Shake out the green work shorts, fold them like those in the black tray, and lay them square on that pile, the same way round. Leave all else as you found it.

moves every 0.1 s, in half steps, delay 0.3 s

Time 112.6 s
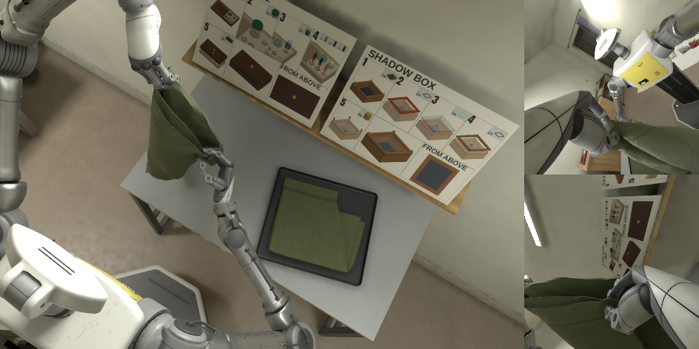C569 R480779366425450543550500587000t519548629i525562633m506562633r489563631e545819248 L465704380537592491500509600000t518454632i518440635m506441634r489446631e381705392

Rt501519492i497484494m500493498r500498500 Lt503475487
Rt501520491r500498500 Lt503475487
Rt502521490i498483493m500492497r500498500 Lt503475488
Rt502521490i498482493r500498500 Lt503475488
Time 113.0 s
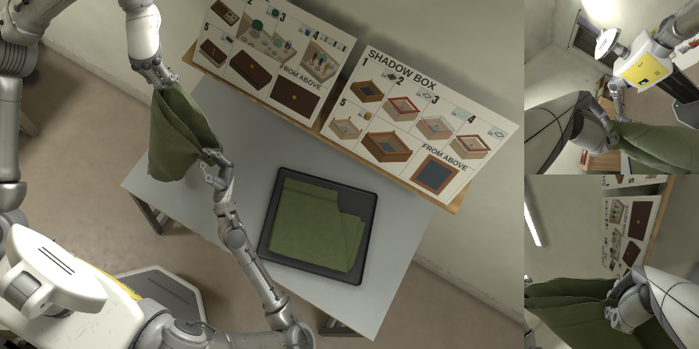C569 R480779366425450543550500587000t518547630i524561634m506560634r489559631e545819248 L465704380537592491500509600000t518454632i518440635m506441634r489446631e381705392

Rt502521490 Lt503475488
Rt502522490 Lt503475487
Rt502522490r500499500 Lt503475487
Rt502522489i497482492m499491496 Lt503475487
Rt502522489r500499500 Lt503475488
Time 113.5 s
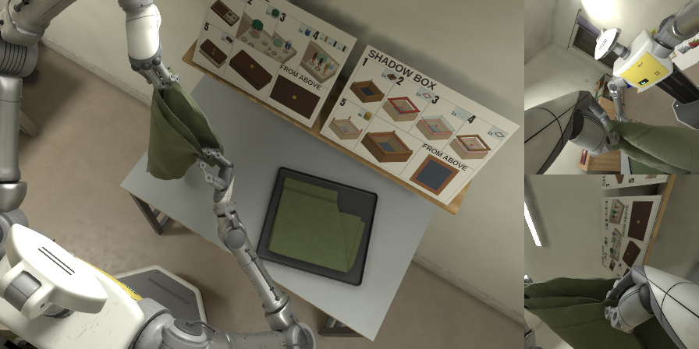C569 R480779366425450543550500587000t518547631i525561635m507560635r489556631e545819248 L465704380537592491500509600000t518454632i518440635m506441634r489446631e381705392

Rt502522489 Lt503475488
Rt502522489 Lt503475488
Rt502522489 Lt503475487
Rt502522489 Lt503475487
Rt502522489 Lt503475487
Rt502522489 Lt503475488
Rt502522489 Lt503475488
Rt502522489 Lt503475488
R499498496t502522489 Lt503475487
R505494494499500496500t502522489 L494496499500492500500t503475487e492494499
R513488491496498491500t502522489 L491496501498484501500t503475487e479494498
R518482490494498487500t502522489 L487498502498480501500t503475488
R519482489495498486500t502522489 L487498502498480501500t503475488
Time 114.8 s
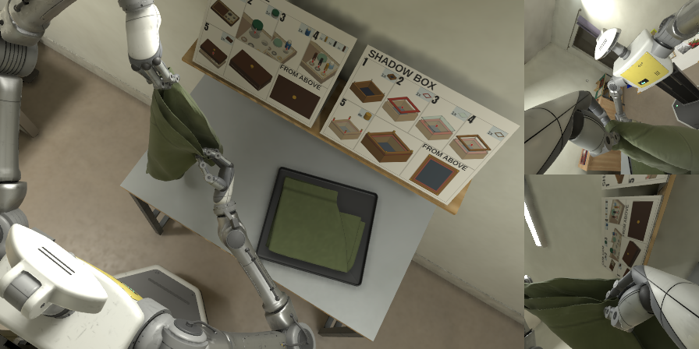C569 R480779366425450543550500587000t518547631i526561635m506560635r489555631e545819248 L465704380537592491500509600000t518454632i518440635m506441634r489446631e381705392

R519482489495496486500t502522489 L488498504500478503500t503475488
R519480489494496485500t502522489 L488498504500476503500t503475487
R521478488494498485500t502522489 L488498504498474501500t503475487
R521476488494498485500t502522489 L486500505497474502500t503475487
